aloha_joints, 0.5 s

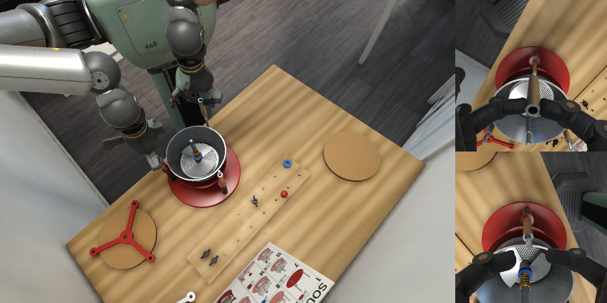R joints 131 35 -119 133 -66 25 3, 382 -156 218, -5 -1 -100, -100 -1 5, 29, tips 0 -24 129, 23 99 133, 0 22 131, -23 100 132. L joints 128 17 -95 132 -66 31 83, 313 14 270, -3 -2 -100, 61 79 -4, 9, tips 0 16 129, 23 -78 145, 0 -10 130, -23 -78 145. Torso joints 779. Base. Camera 766 -39 873, -42 10 -90, 37 93 -7
[2.241, 0.301, -1.666, 2.309, -1.152, 0.547, 1.442, 0.07, 0.000, 0.016, 0.129, 0.023, -0.078, 0.145, 0.000, -0.010, 0.130, -0.023, -0.078, 0.145, 2.289, 0.616, -2.070, 2.320, -1.152, 0.431, 0.056, 0.23, 0.000, -0.024, 0.129, 0.023, 0.099, 0.133, 0.000, 0.022, 0.131, -0.023, 0.100, 0.132, 0.779, 0.000, 0.000, 0.000]

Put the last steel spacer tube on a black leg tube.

[2.228, 0.290, -1.696, 2.318, -1.130, 0.509, 1.451, 0.00, 0.000, 0.011, 0.126, 0.023, -0.079, 0.145, 0.000, -0.002, 0.126, -0.023, -0.078, 0.146, 2.288, 0.616, -2.070, 2.320, -1.151, 0.429, 0.056, 0.23, 0.000, -0.024, 0.129, 0.023, 0.103, 0.128, 0.000, 0.022, 0.131, -0.023, 0.104, 0.128, 0.780, 0.000, 0.000, 0.000]
